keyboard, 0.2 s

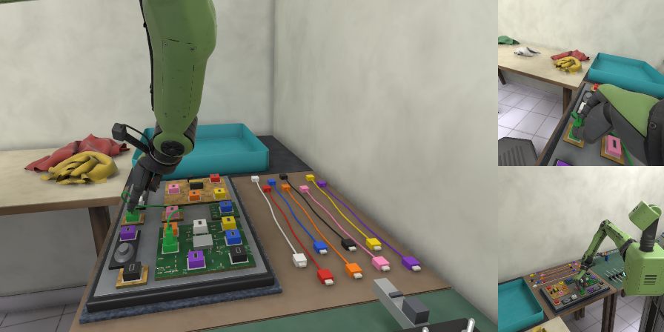R -240 283 620, -43 90 -6, -21 -3 98, 6, tips 17 33 124, 15 62 125, 7 45 62, -10 44 55. Base. Camera 359, 0 32 95, 100 1 0

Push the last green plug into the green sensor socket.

> x6 thumb 1 14 -8 index 3 -13 -8 middle 0 0 1 ring 0 -1 1
